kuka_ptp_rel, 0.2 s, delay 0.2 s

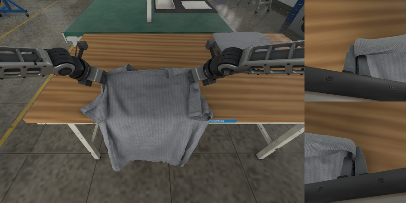R joints 97 40 -121 91 -117 30 48, 598 -168 66, 59 26 -77, 40 -92 0, 3. L joints 94 46 -117 92 65 -31 42, 594 205 67, 59 -24 -77, -37 -93 1, 3. Torso joints 383. Base. Head 0 48. Camera 119 0 454, 67 0 -74, 0 -100 0

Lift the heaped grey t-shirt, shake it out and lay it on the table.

R: PTP_REL {A1 -0.95, A2 -1.02, A3 0.16, A4 -2.25, A5 0.29, A6 -1.14, A7 -0.57}
R: GRIP(2.0)
L: PTP_REL {A1 -1.46, A2 -0.47, A3 1.07, A4 -1.82, A5 -0.16, A6 0.95, A7 -0.87}
L: GRIP(0.3)
SET_torso({t1 4.2})
